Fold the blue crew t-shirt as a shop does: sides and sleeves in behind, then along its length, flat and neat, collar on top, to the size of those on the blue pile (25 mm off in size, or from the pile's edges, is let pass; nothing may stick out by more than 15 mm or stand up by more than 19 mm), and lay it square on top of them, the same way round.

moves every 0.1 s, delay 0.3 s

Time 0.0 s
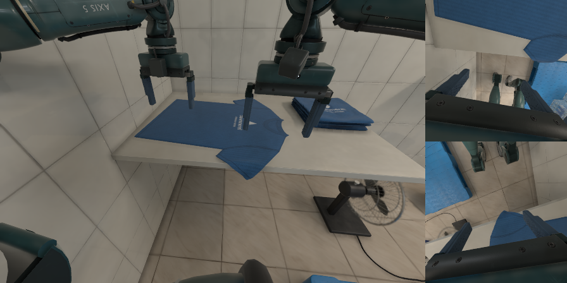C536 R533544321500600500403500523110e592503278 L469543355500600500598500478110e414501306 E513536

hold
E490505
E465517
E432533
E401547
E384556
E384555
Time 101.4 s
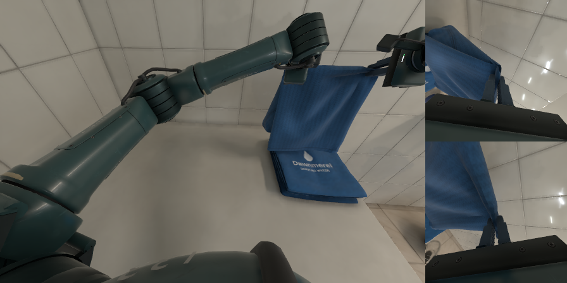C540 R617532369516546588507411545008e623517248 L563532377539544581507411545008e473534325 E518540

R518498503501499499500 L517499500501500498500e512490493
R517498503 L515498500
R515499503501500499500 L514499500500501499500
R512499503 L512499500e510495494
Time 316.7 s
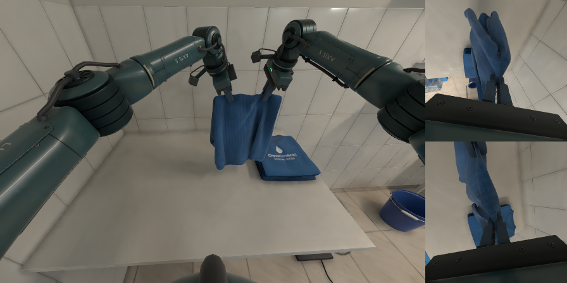C536 R546553394487591539494460592007e580526307 L513551392538584539494460591006e452525309 E500536

R473515510502506501500 L473515517503505500500
R475518506501505500500 L475518512501505500500
R478520501501504500500 L479521506500504500500
R482524492499503500500 L483525496498503501500
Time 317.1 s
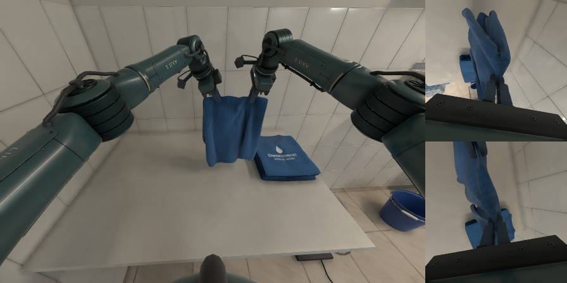C536 R534559399490590543502457590007e571528310 L502557400541582539501457590006e451529310 E500536

R486528484496502500500 L486527486496502501500
R491523478495501500500 L490522479495501500500
R494517474494500501500 L493516475494501500500
R497511470494500501500 L496511469494501500500
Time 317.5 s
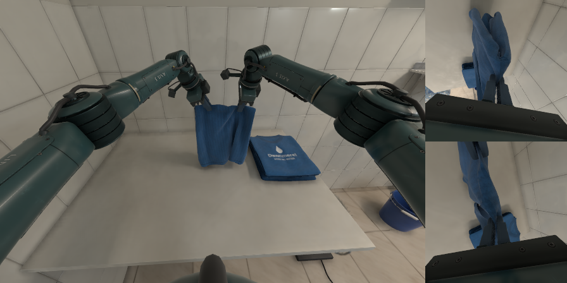C536 R526569396493591541506459591007e569532311 L494567398543584535506459591006e440535312 E500536

R499509466494500501500 L498509465494500500500
R499508462495500500500 L499507462494500500500
R499507460494500500500 L499507460494501501500
R499508460494500501500 L499508460495501501500
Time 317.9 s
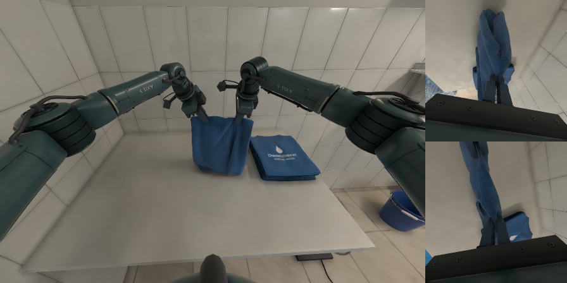C536 R524575383492594534507467594007e577535309 L492574386543586528506467594006e425538310 E500536

R499509462495500501500 L500509461495500500500
R499511465495500500500 L499511464495500500500
R499514467495500500500 L498514467495500500500
R498517469496500501500 L498517470495501500500
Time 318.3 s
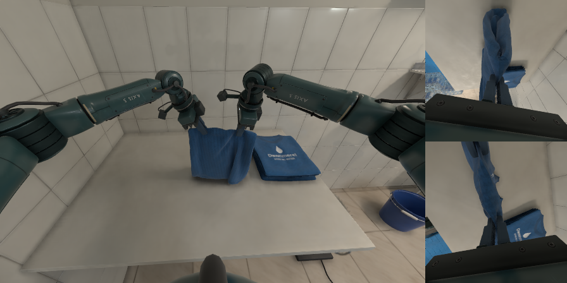C536 R524579366491596527507474596007e587537306 L491577368542588522506474596006e413539307 E500536

R498519470496500501500 L499518470496501500500
R498521471496500500500 L499520470496500500500
R498523472496500500500 L498522471496500501500
R498524472496500500500 L498524473497500501500
